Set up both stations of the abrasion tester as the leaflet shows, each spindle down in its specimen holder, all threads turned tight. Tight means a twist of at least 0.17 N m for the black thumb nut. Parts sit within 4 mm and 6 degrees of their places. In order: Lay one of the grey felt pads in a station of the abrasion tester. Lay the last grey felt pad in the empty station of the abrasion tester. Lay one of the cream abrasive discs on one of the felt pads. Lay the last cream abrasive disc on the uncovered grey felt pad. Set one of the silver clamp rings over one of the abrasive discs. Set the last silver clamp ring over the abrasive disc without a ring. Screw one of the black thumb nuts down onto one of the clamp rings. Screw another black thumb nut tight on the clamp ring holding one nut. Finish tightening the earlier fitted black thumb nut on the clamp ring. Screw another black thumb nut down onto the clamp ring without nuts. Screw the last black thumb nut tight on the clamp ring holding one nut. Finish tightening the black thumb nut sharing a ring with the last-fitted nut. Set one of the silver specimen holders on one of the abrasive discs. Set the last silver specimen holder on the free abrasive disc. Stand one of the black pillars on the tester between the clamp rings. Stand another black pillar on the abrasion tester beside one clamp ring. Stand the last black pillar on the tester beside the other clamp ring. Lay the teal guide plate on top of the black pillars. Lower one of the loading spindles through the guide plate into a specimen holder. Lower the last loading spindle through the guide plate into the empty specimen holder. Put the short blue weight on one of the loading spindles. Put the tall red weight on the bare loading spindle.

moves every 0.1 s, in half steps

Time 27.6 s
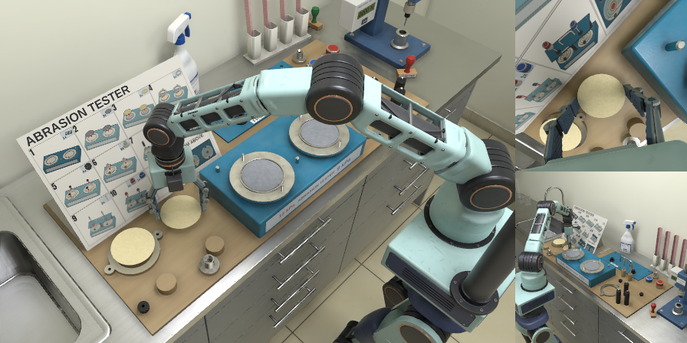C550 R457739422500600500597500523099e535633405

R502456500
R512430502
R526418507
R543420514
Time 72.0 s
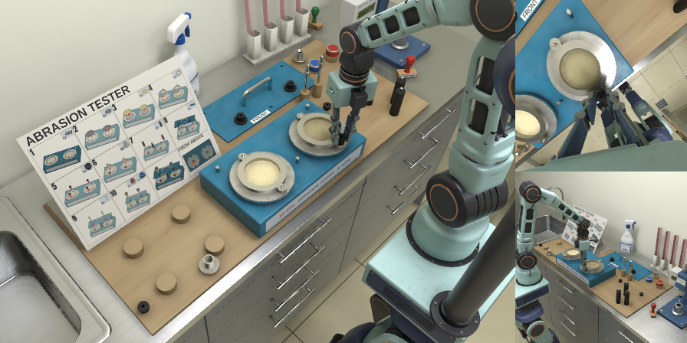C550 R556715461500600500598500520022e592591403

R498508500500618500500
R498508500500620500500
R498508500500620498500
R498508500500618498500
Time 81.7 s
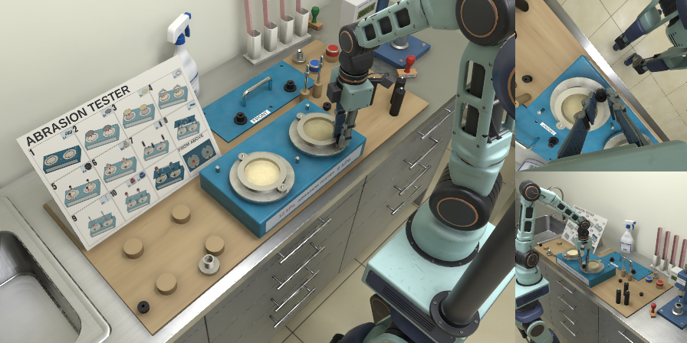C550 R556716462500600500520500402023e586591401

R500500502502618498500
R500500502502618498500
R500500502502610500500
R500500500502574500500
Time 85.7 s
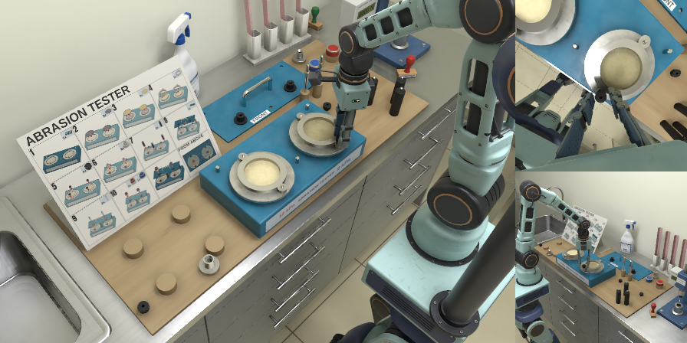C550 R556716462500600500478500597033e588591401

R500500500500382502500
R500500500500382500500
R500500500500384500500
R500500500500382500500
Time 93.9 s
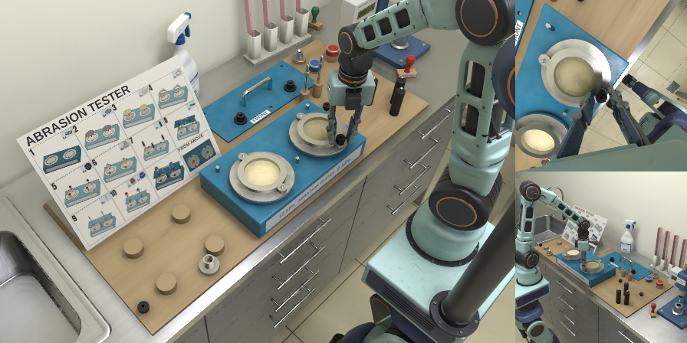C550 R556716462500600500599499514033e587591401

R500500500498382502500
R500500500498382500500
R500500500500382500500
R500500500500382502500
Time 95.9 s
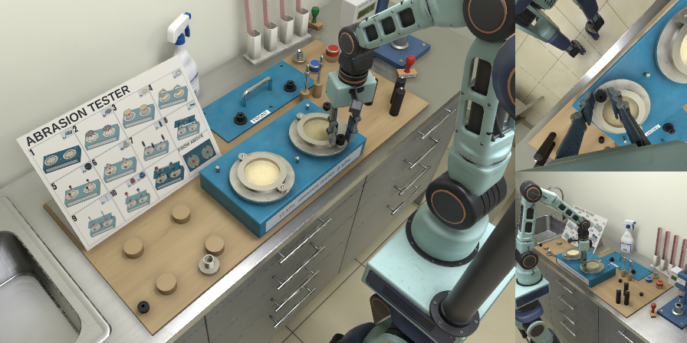C550 R556716462500600500404500473033e589591403

R500500500500476500500
R500500500500482502500e508498506
hold
hold
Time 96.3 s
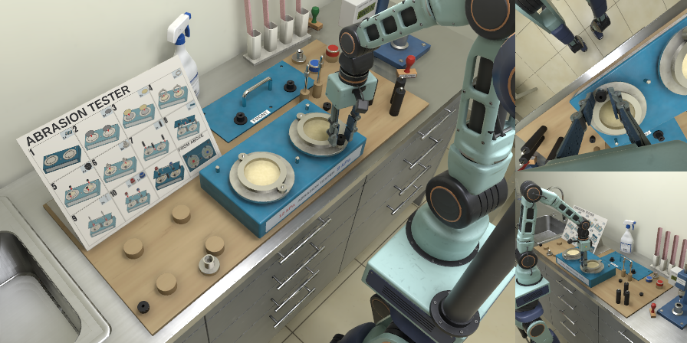C550 R556716462500600500408500461033e591591403

hold
R500500500500500500486
hold
R500500500
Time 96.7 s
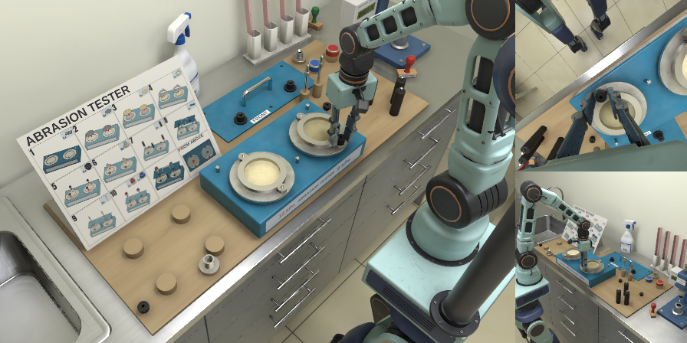C550 R556716462500600500408500461025e591591403

hold
R500500500500502500500
R500500500500536498493
R500500500500582498504
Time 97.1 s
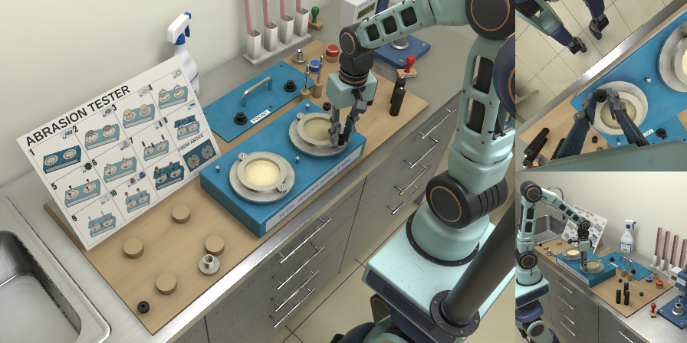C550 R556716462500600500404500471024e590591403

R500500500500608498500
R500500500500618498500
R500500500500618498500
R498500500500618498500
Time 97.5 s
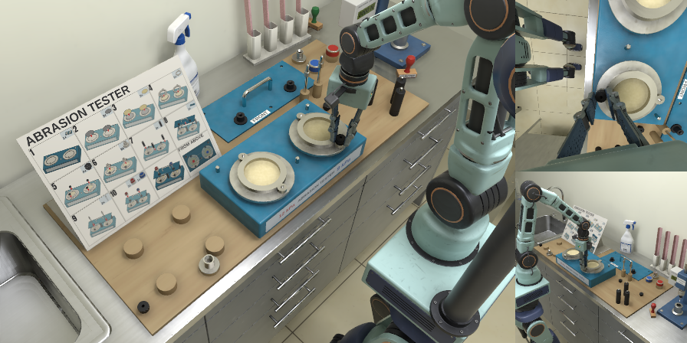C550 R556716462500600500415500552024e590591403

R498500500500618498500
R498500500500618498500
R498500500500618498500
R498500500500618500500
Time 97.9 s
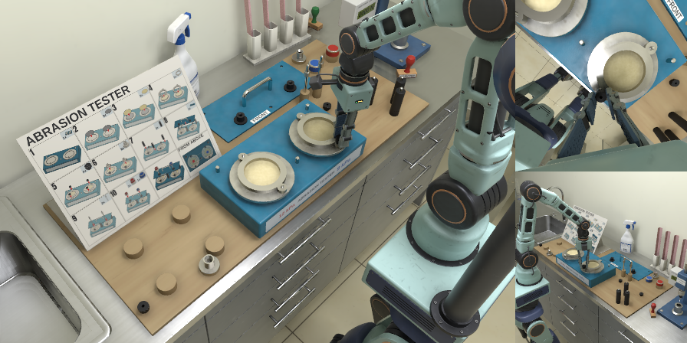C550 R556716462500600500487500599024e589591403

R498500502500618500500
R498500502500618500500
R498500502502618500500
R498500502502620498500
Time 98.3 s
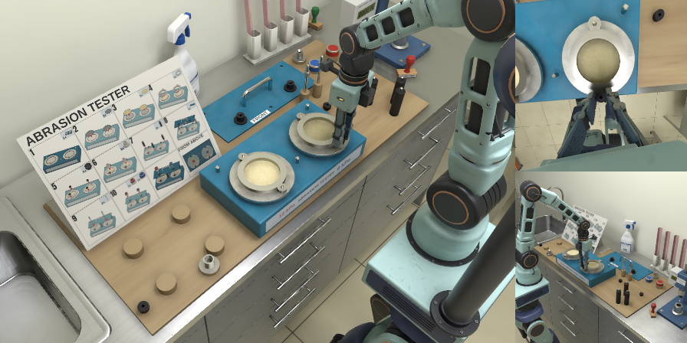C550 R556716461500600500568500573024e589591402

R498500502502618498500
R498500502502616500500
R500500502502618500500
R500500502502620500500
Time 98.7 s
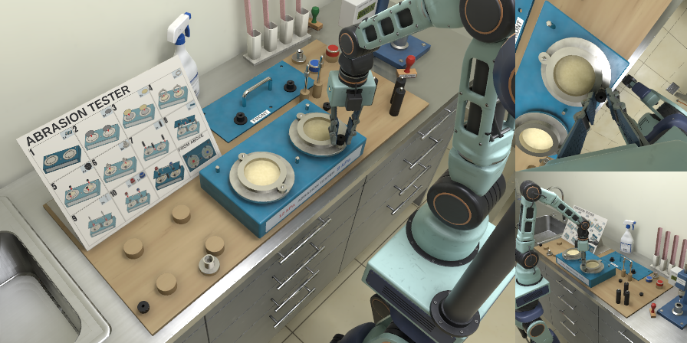C550 R556717461500600500600500494024e588591402

R500500502500618500500
R500500502500618498500
R500500502500618498500
R500500502502618498500
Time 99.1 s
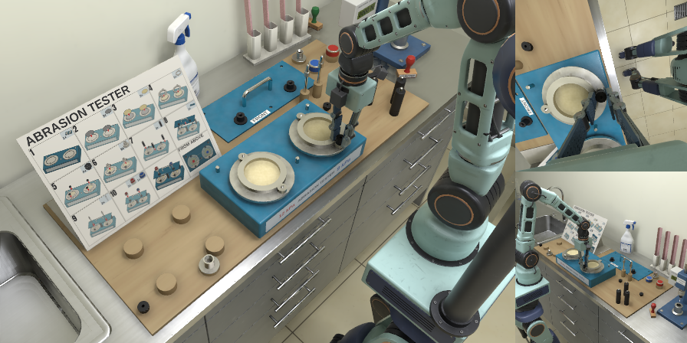C550 R556717462500600500559500419024e587591402

R500500502502616498500
R500500502500618498500
R500500502500618500500
R500500502502618498500
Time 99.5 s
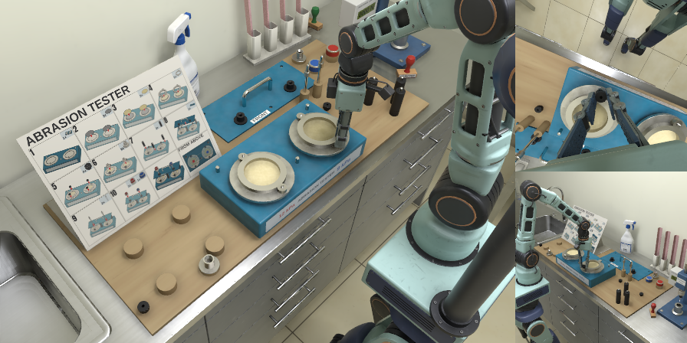C550 R556717462500600500475500403024e586591401

R500500500502588498500
R500500500502548500500
R500500500500526500500
R500500500500520500500
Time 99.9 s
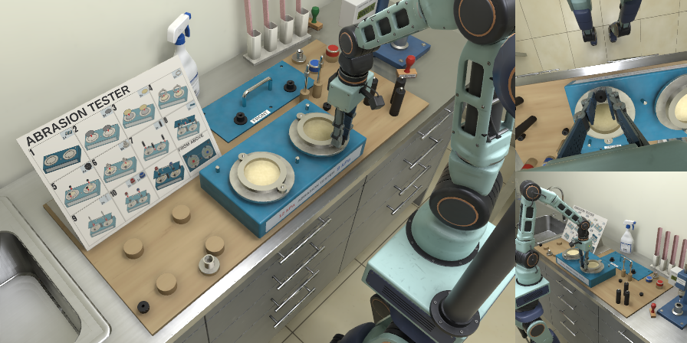C550 R556717462500600500435500424024e586591401

R500500500500520500500
R500500500500520500500
R500500500500518500500
R500500500500518500500
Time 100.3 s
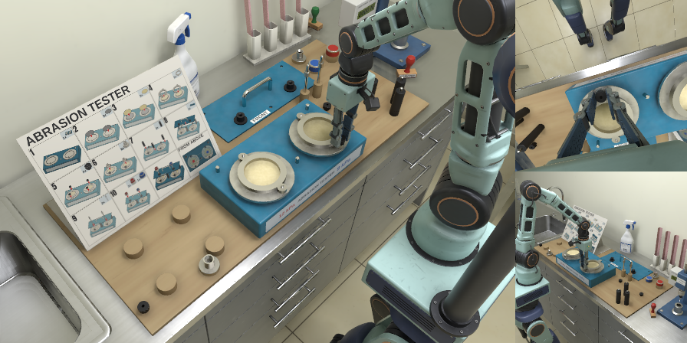C550 R556717462500600500424500435024e585591401

R500500500500520500500
R500500500500520500500
R500500500500518500500e492502496
R500500500500518500500e477504487
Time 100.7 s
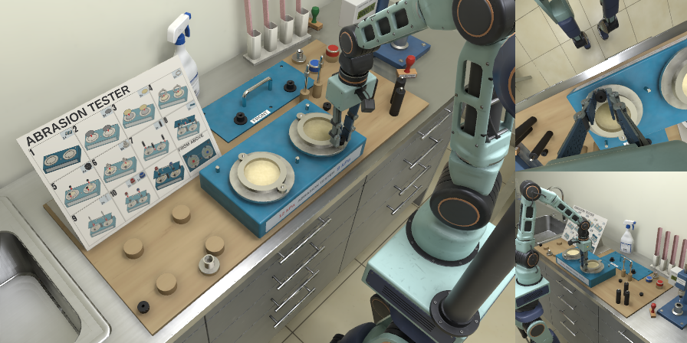C550 R556717462500600500415500447024e585591401

R500500500500514500500e475504485
hold
hold
R500500500500500498516
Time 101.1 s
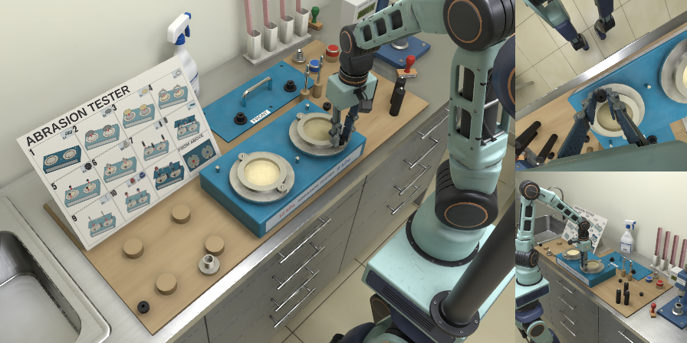C550 R556717462500600499412499452024e582592399

hold
hold
hold
hold
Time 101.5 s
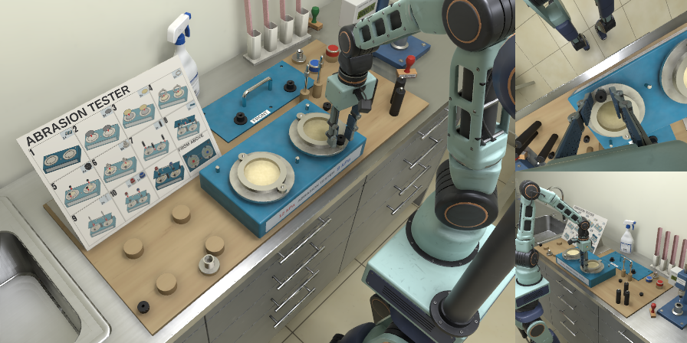C550 R556717462500600500412500452040e581592399

hold
R504478506500496500500
R507458518500490500500
R518460549500480502500
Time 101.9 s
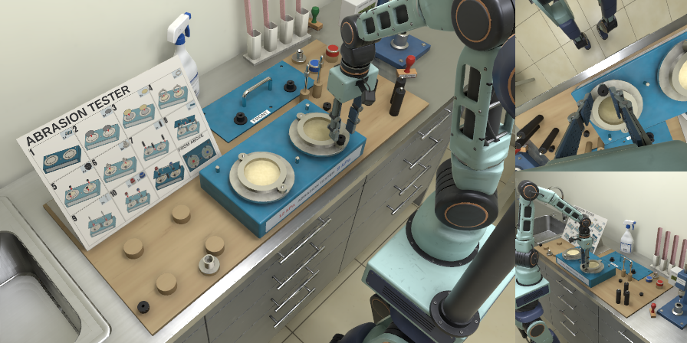C550 R557711465500600500415500447040e584591398

R529474579500470502500
R534492598500462500500
R536502602500456500500
R538506600500450500500
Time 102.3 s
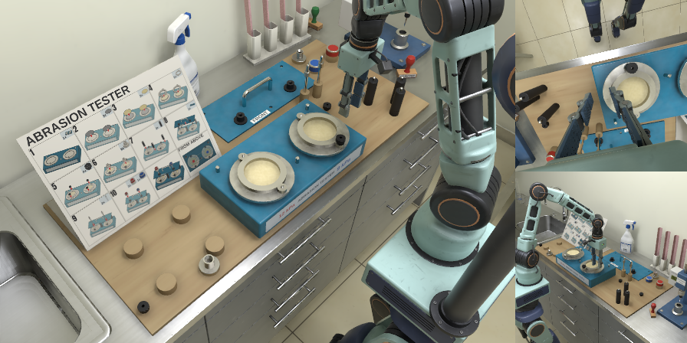C550 R565709485500600499434499425040e575595408

R536508600500448500500
R536508600502446500500
R536506598502444502500
R538506598502442502500
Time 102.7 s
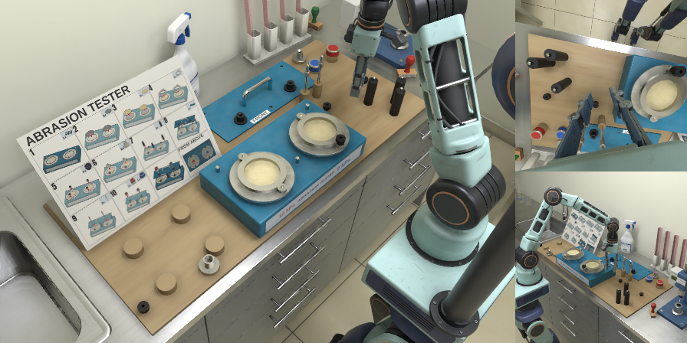C550 R573711507500600499470499405040e571603426

R538506600502440500500
R536508600502442500500
R536508600502444502500
R536512600502446502500
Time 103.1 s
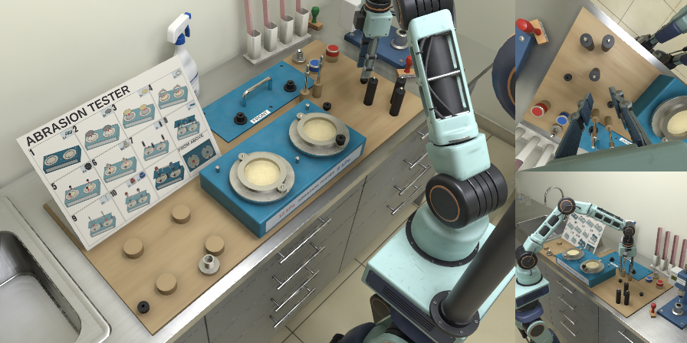C550 R581712529500600499513499401040e575614444

R536520600502448500500
R534534592502454500500
R531548583502458502500
R523564565502464502500
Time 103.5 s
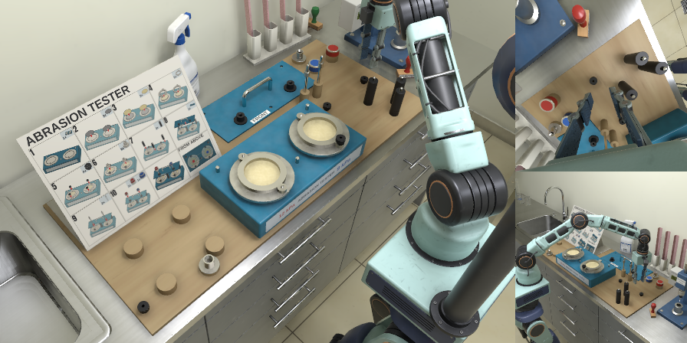C550 R588721548500600499545499411040e582631461

R514572543502472500500
R505558522504482500500
R500540508504490500500
R500518502
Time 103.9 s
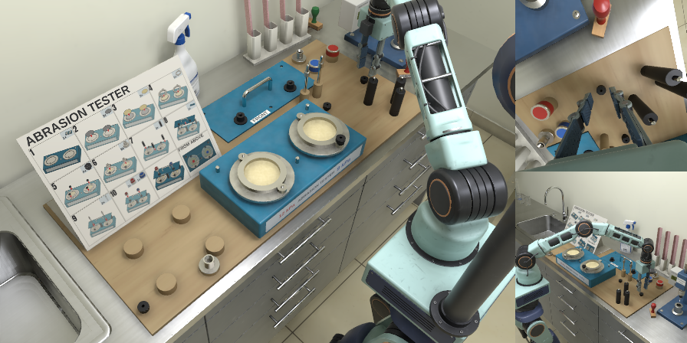C550 R590732552500600500556500417040e585641467

hold
hold
hold
hold
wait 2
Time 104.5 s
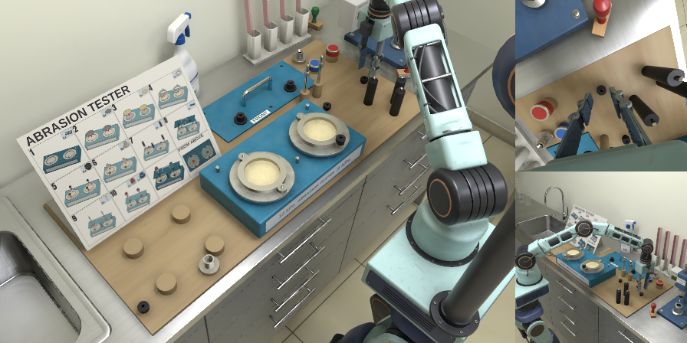C550 R589732552500600500556500417040e584641467

R502518500
R502536500
R502540498
R500532498
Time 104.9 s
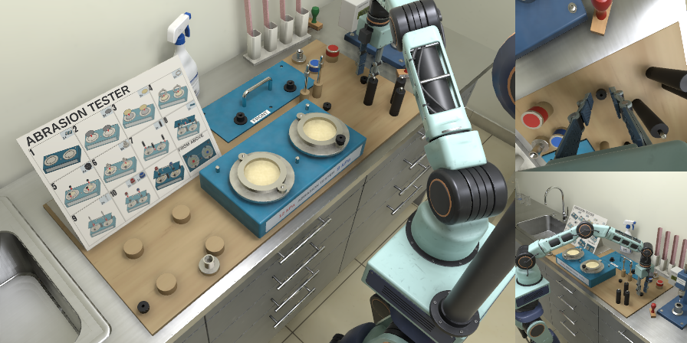C550 R590739552500600500556500417040e584643468

R500524500
R500518502
R500510500
hold
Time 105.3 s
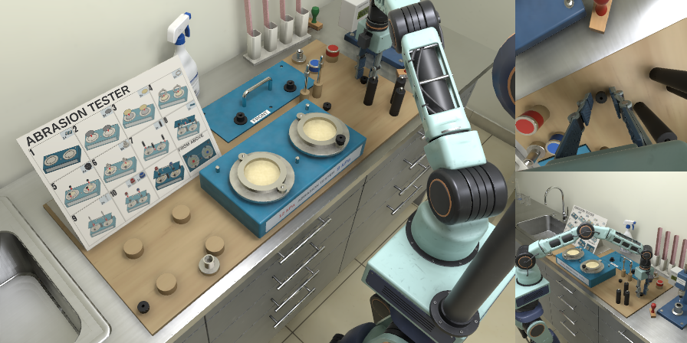C550 R590742552500600500556500417040e584644469

hold
hold
R500500500500500500460
hold
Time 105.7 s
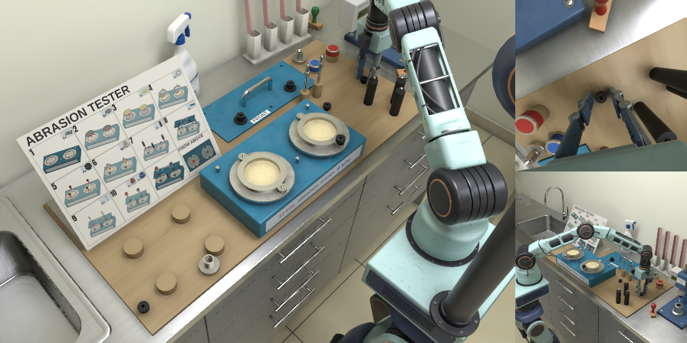C550 R590742552500600500556500417035e584644469

hold
hold
hold
hold
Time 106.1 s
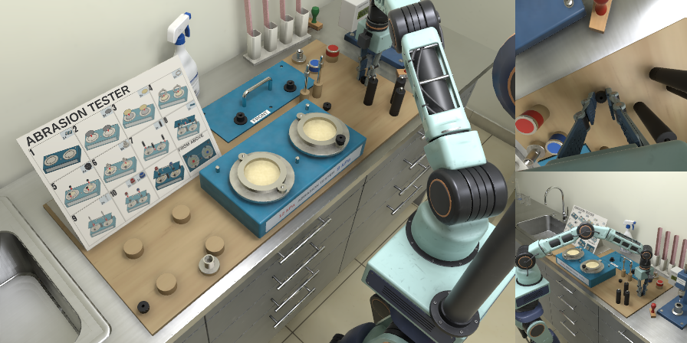C550 R590742552500600500556500417023e584644469

hold
hold
R498476500500490500500
R496452496500474500500
R483434479500446500500
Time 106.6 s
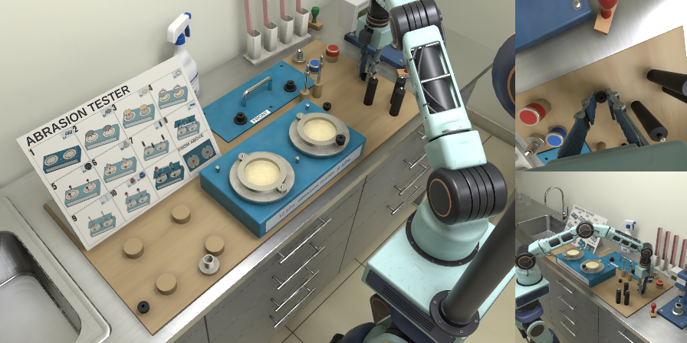C550 R589737552500600500563500422023e585641467

R468430463498418500500
R458440452498404500500
R458460448498404500500
R456474448498402502500
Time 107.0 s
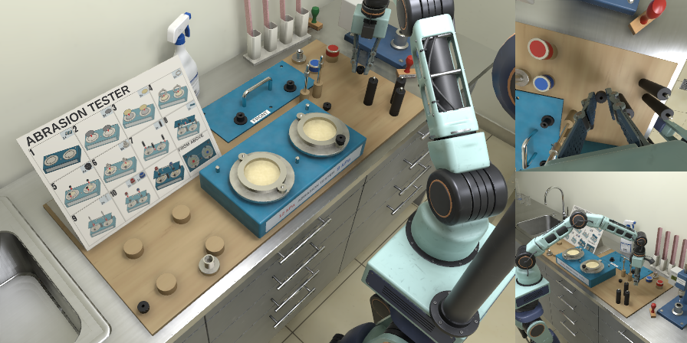C550 R581725542500600501598500478023e584627459

R456480450498400502500
R458484452498402500500
R460484452500402500500
R460486452498400502500
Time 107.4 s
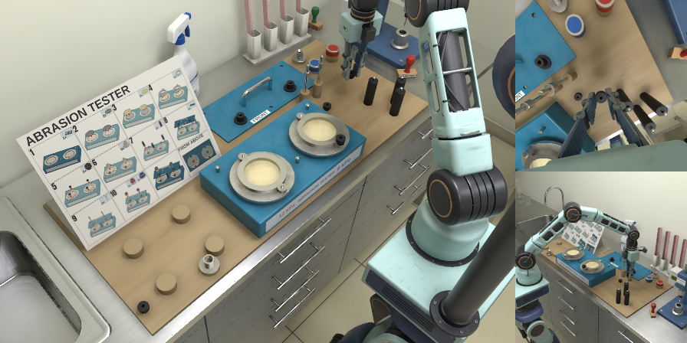C550 R572721531500600501587499550023e585617451

R462486454498402502500
R464488458498404500500
R462486456500400500500
R462486456500402502500
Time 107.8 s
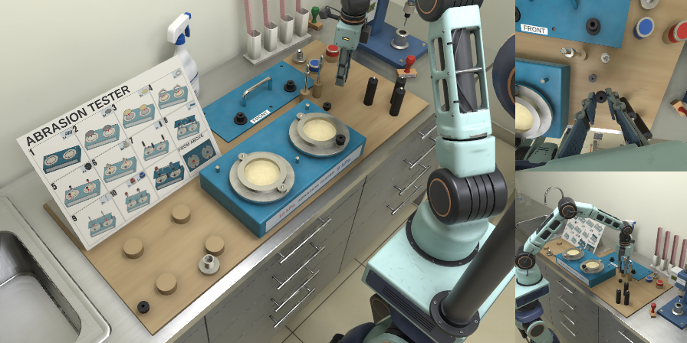C550 R564718522500600500529499596023e587611445

R464486456498404502500
R464486456498402502500
R462486456500402500500
R462486454500402500500
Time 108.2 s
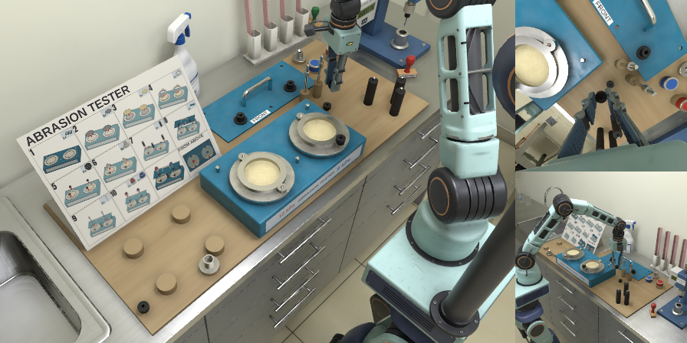C550 R556715512500600500458500591023e590607440

R460486452498402500500
R458486450498400502500
R456484448498400502500
R452484444498402502500
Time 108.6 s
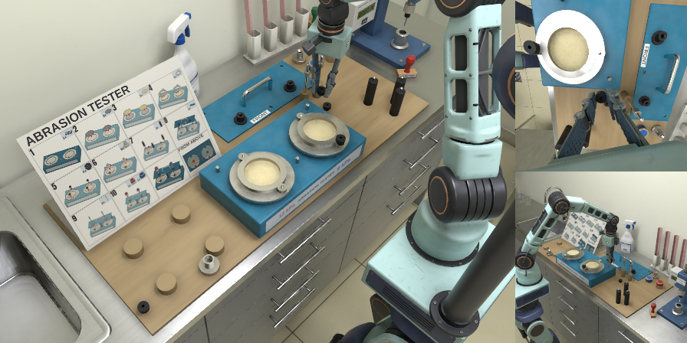C550 R546712501500600500407500538023e591604436

R448484442500402500500
R446486440500410500500
R450494440498420502500
R466510459498446502500
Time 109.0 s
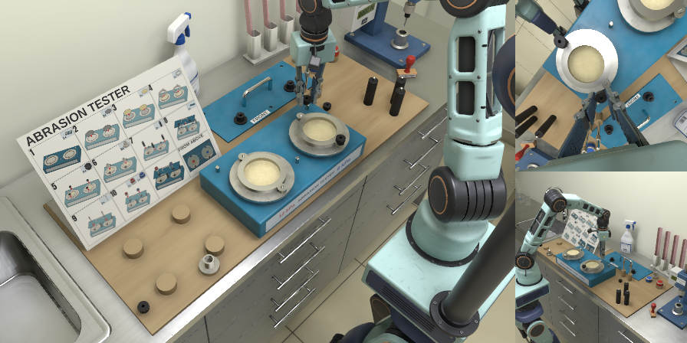C550 R535709488500600500404500471023e591602432

R485522483500472502500
R494518496
R498504500500498500500
R500498500
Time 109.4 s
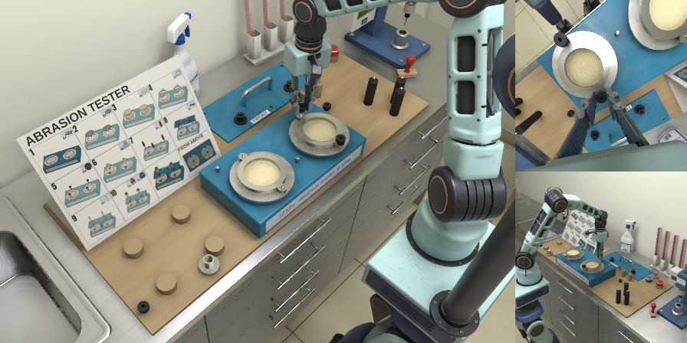C550 R533712486500600500409500459023e591602433

hold
hold
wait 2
R500506500
R502512500
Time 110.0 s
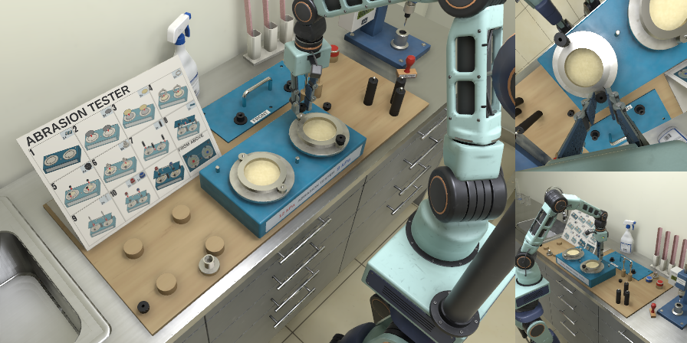C550 R533712486500600500409500459023e591602433

R502516500
R500514500
hold
R500506500
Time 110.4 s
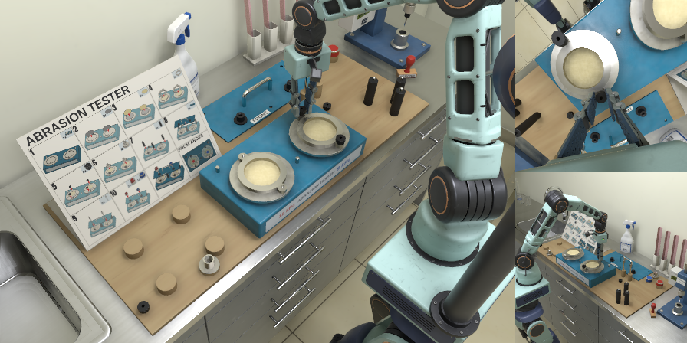C550 R533715486500600500409500459023e590603434

hold
hold
R500500502500548500500
R500500502500598500500
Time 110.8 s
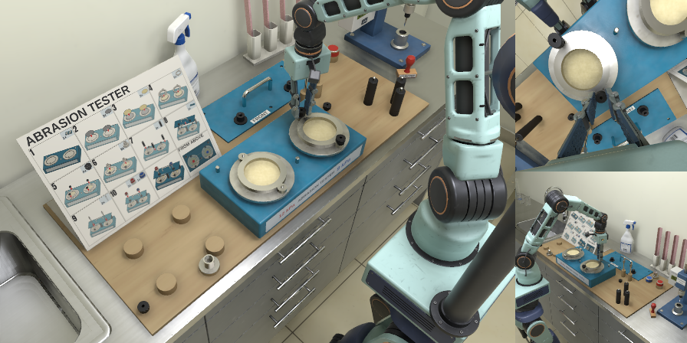C550 R533716486500600500404500472023e590603434

R500502502500616498500
R502502502500616498500
R502502502500616498500
R502504500500616498500
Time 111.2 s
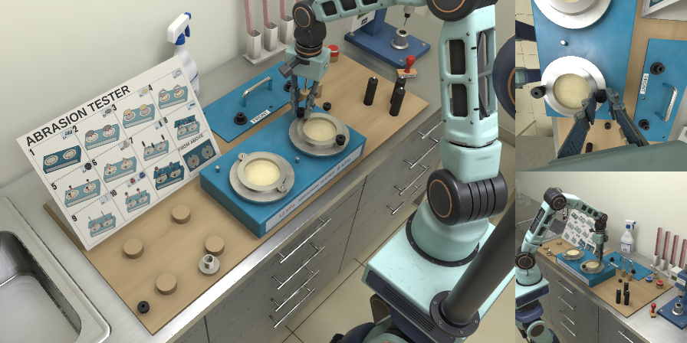C550 R533716486499600500417500556023e585602430

R502504500500616498500
R502504500500618498500
R502504500500616496500
R502504500500616496500
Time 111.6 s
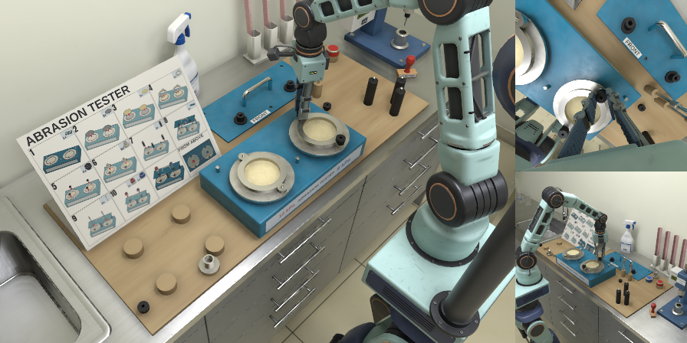C550 R533716486499600500489500599023e581601427

R502504500500618498500
R502504498500616498500
R502504498500616498500
R502504498500618498500
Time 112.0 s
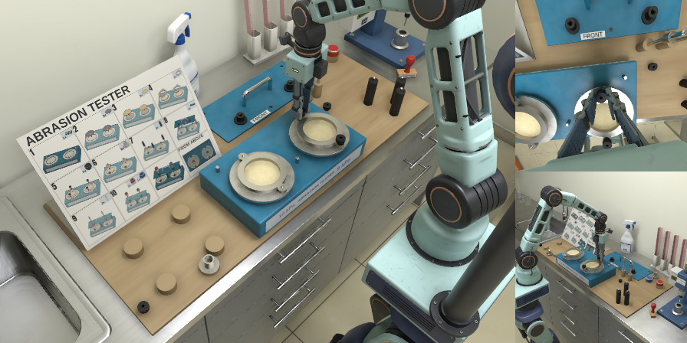C550 R533716486500600501570500572023e576601424

R502504498500618498500
R502504498500616500500
R500504498500616498500
R500504498498618498500
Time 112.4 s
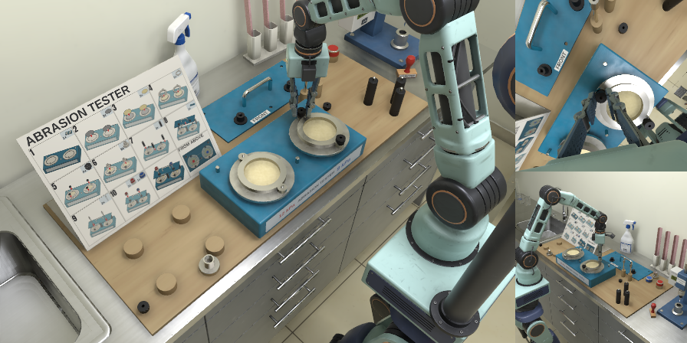C550 R533716486500600501600500492023e572601421

R500504498500616500500
R500504498500616498500
R500504498500616498500
R500504498500618498500
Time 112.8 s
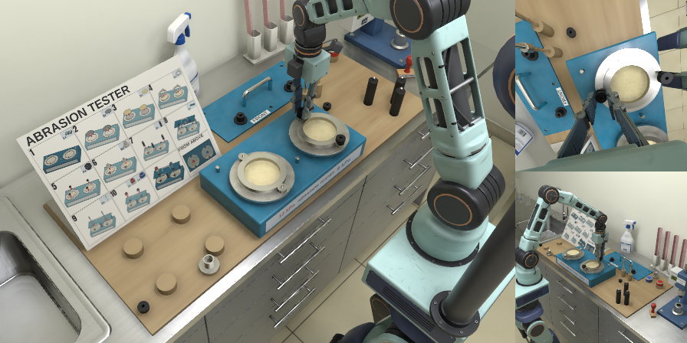C550 R533716486500600500558500418023e568601419

R500504500500618498500
R498504500500616498500
R498504500500618498500
R500504500500618498500
